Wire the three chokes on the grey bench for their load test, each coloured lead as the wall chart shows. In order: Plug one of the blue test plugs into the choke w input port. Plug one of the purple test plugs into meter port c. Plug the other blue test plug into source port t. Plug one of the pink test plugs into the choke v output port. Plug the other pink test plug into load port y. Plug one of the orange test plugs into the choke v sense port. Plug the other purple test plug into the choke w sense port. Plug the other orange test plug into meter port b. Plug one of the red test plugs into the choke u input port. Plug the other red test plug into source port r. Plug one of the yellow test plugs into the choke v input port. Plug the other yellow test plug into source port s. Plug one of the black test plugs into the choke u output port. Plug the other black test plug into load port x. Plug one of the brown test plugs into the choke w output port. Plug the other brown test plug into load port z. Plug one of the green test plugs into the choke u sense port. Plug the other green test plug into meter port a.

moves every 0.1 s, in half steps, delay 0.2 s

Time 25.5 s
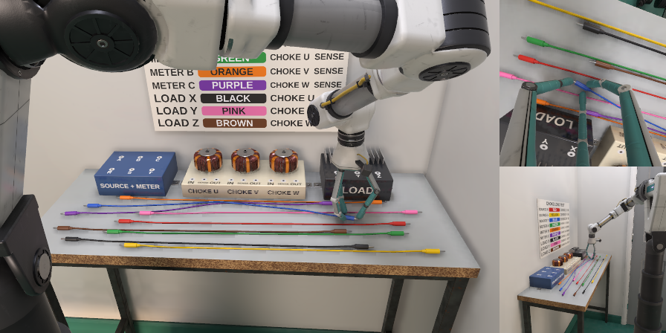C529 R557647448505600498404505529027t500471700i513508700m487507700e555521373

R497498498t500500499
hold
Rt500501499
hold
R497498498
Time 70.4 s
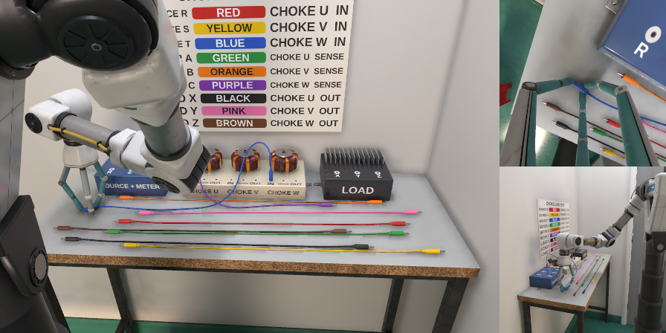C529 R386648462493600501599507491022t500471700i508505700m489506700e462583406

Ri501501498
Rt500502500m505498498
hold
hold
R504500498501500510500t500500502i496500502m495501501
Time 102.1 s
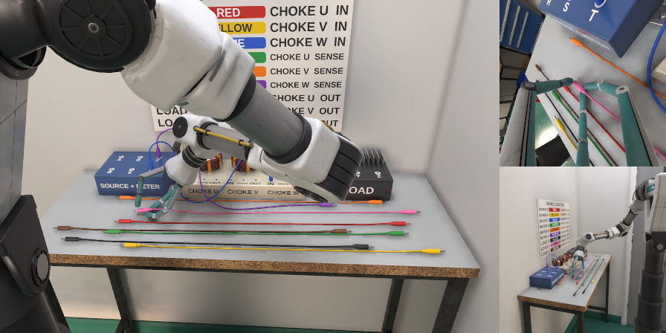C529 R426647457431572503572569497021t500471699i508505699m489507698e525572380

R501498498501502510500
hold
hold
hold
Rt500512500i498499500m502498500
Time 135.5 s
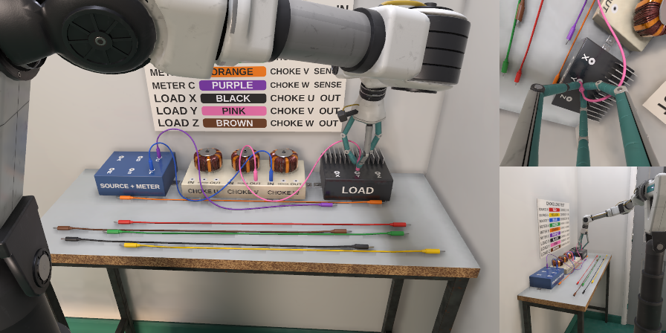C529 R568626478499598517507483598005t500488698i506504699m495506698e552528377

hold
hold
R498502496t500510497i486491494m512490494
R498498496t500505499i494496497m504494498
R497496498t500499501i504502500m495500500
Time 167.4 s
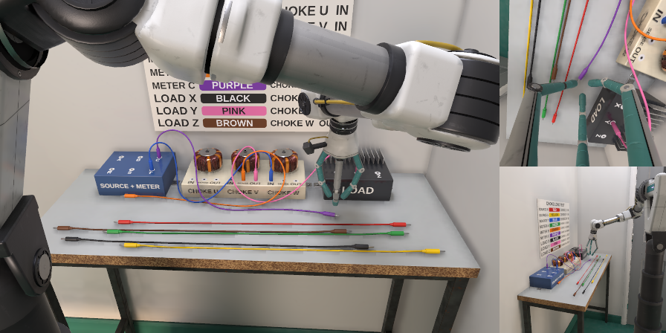C529 R549635451503599513524486596026t500481700i517510700m483509700e555536354

hold
R497496498
hold
hold
Rt500504500i499499500m502500500
Rt500506500i495497500m506497500
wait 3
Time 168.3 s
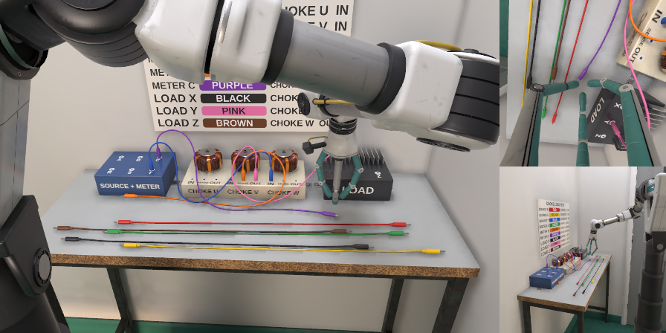C529 R549635451503599513524486596018t500486700i514508700m487508700e555536354

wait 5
R485528498500508500500
R475556499500514500500
R476564502
R487548506
R493528503
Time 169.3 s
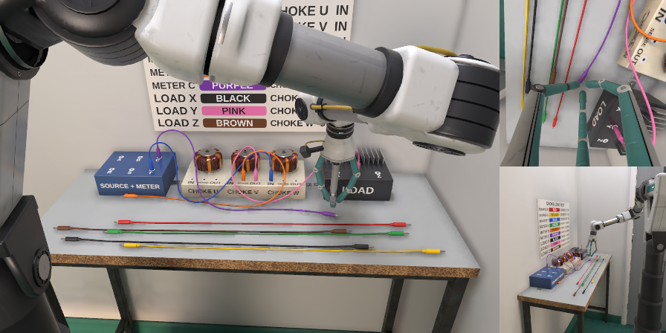C529 R547640451504599513528487595014t500487700i512507700m489506700e554539355

R497516498500496500500
R498506492501486498500
R499500486501472498500
R498498480500462500500i499499500m499500500
R498498480500460500500i499499499
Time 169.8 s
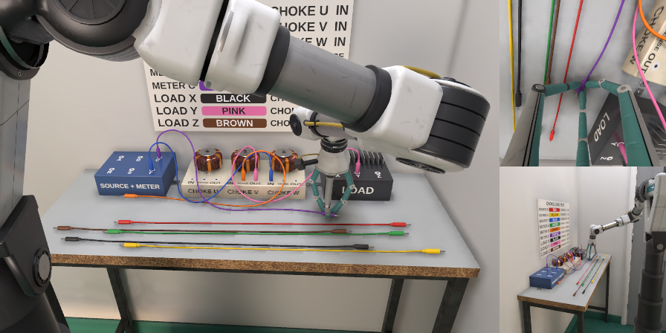C529 R546647452504599513527486595014t500487700i512507700m489506700e551544356

R498498485500468500500i499498499m498500499
R498496487500476500500
Ri500498500m500501500
Ri501498501m501500501
Ri502499501
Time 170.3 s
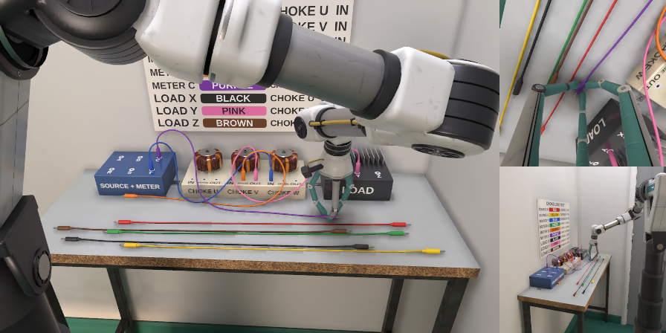C529 R545647449501599514503486599014t500487700i511507699m488506699e554538355

Ri502499501
Ri503500501
Ri503501501
hold
Ri502502501
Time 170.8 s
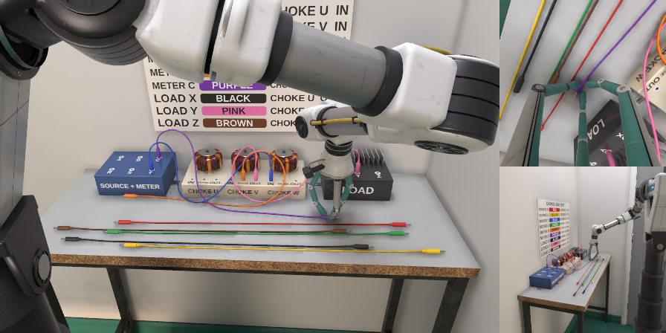C529 R545647449500599514500486599013t500487700i511506700m489507700e554538355

R497492498500498500500i501501500
R497480498500496500500i499501499
R497470498498490499500i498499499
R497468498498480499500
R495470501496470500500
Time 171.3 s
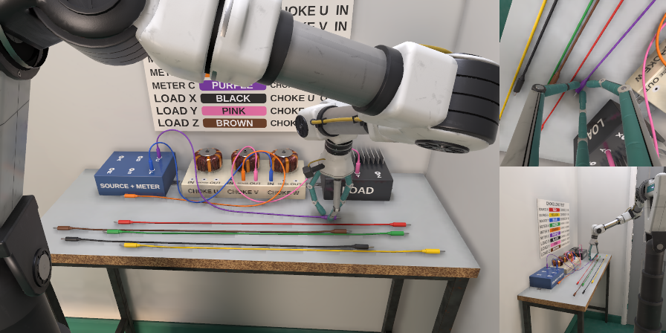C529 R545646449500599514499486599015t500487700i513508700m489507700e554537355

R495478501494464499500
R493482503492460498500
R493486500492456498500
R492486502492454498500
R492488502492454498500
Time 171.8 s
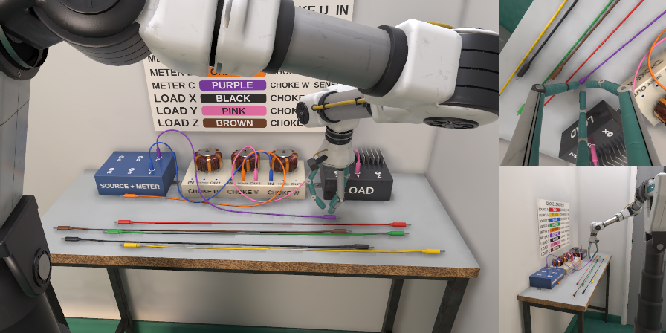C529 R544641449498600509475491596014t500487700i511507699m489507700e556530359

R492488502493456496500
R492488502493456496500
R490488501493456496500
R491488499494456494500
R491488499494456494500
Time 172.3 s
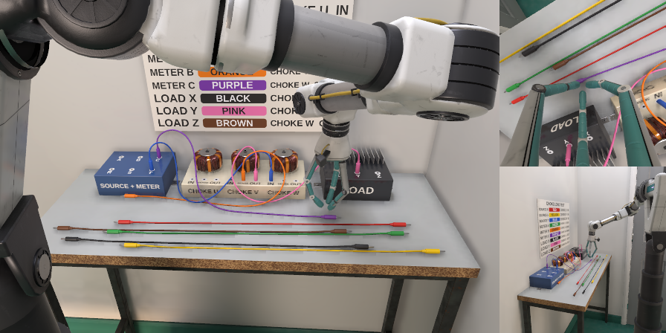C529 R543639450499600503443497582014t500487700i511507699m489507700e555531363

R492488502494456494500
R492488502494456494500
R492488502495456492500
R490488501497456493500
R489490498497456493500
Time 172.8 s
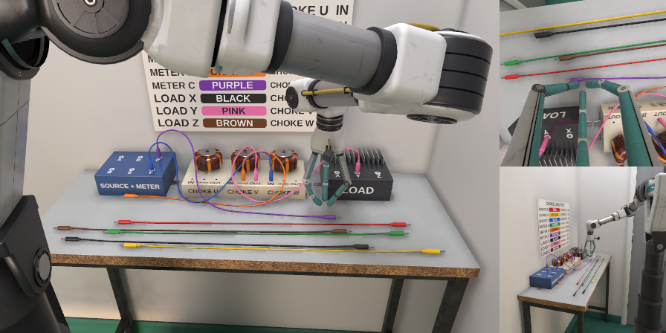C529 R542637451502600498419503559014t500487700i511507699m489507700e554533366

R490488501498456492500
R488488500498456492500
R488488500498456492500
R491490499498456492500
R491490499500458493500
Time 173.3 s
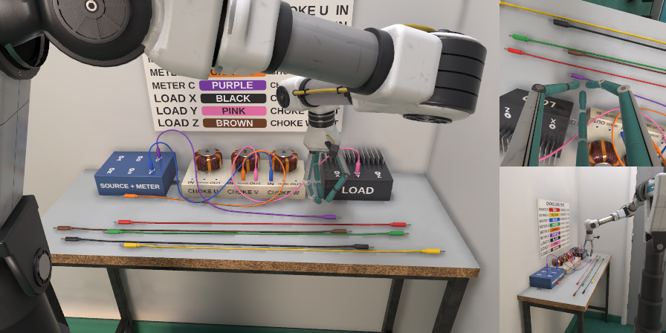C529 R540635451508600498405508532014t500487700i511507699m489507700e554533367

R491490499499464495500
R494492499499474495500
R497494498499486497500
hold
hold
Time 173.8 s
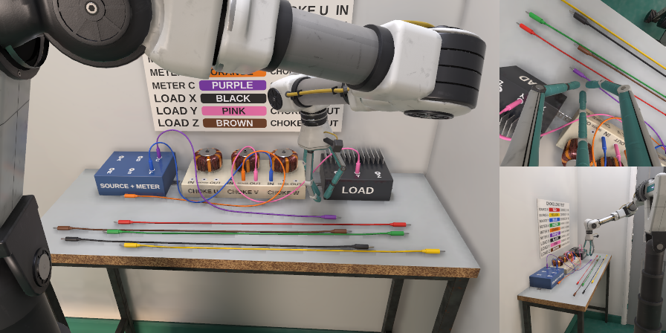C529 R539634452513599500401513503014t500487700i511507699m489507700e554532368

hold
Rt500489500i502501500m498501500
hold
Rt500488500
Rt500493500
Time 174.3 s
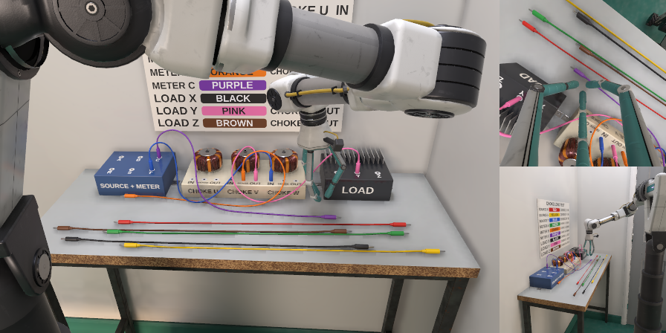C529 R539634452514599500401514500022t500478700i513508699m487507700e554532368

hold
hold
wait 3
R511518493500506504500
R523540488501512510500
R530558485502516513500
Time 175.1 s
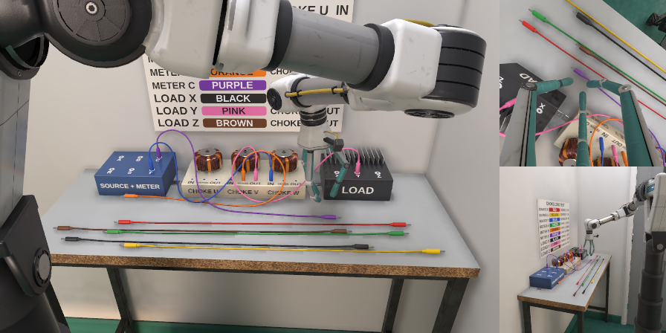C529 R539634452514599500401514501027t500471700i513508699m487508700e554532367

R529560487502514513500
R518548490
R508534495501504503500
R500520496
R498510496
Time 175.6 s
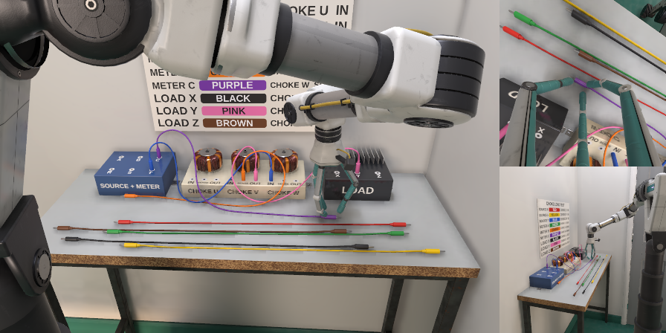C529 R544645449506600499401506509027t500471700i513508699m487508700e553535366

R497504498
Rt500500499
Rt500501499
hold
Rt500502500
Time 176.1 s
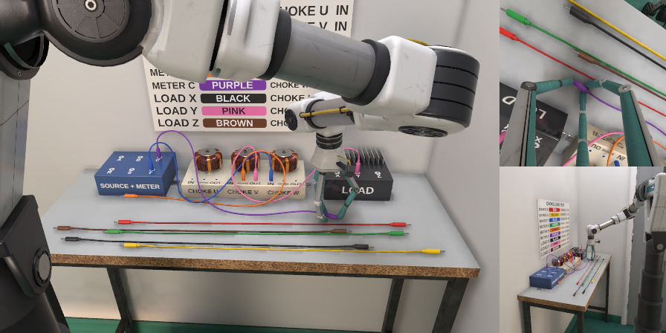C529 R545648449506600499401506510027t500470699i513508699m487508700e552538366

Rt500500501i496498500m504498500
Rt500502501
Rt500502501i497498500
hold
Rm501499499
